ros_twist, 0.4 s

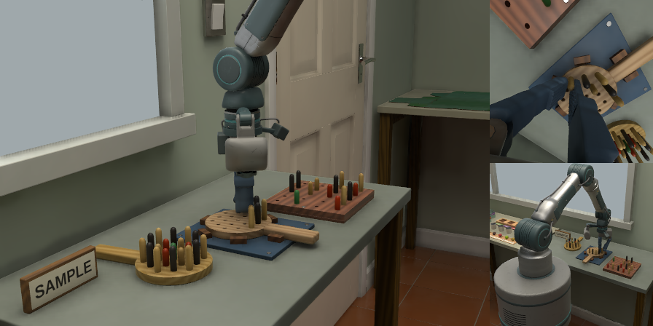R 634 -112 860, 0 0 -100, -43 90 0, 8. Base. Camera 236 839 1200, 37 -90 -25, -93 -38 -2

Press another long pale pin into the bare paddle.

twist: {linear: {x: 0.004, y: 0.001, z: 0.011}, angular: {x: -0.01, y: 0.01, z: 0.00}}
gripper: {position: 0.023}
cmd_vel: {linear: {x: 0.000, y: 0.000}, angular: {z: 0.000}}
